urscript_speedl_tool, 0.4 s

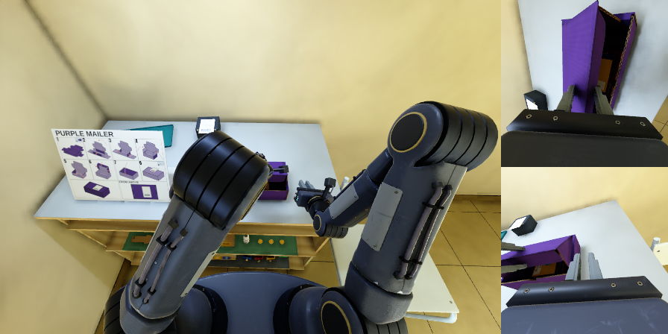R 199 603 416, -6 45 89, 99 17 -2, 14. L 22 612 468, 1 83 55, -1 55 -83, 37. Base. Head 0 50. Camera 741, 0 77 64, 100 0 0

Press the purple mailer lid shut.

speedl(in_tool([0.002, 0.002, 0.000, 0.00, -0.01, 0.01]), a=5) # right
rq_move(223) # right
speedl(in_tool([0.000, 0.035, 0.019, -0.21, 0.00, 0.00]), a=5) # left
rq_move(172) # left
set_base([0.000, 0.000, 0.000])
set_head([0.00, 0.00])
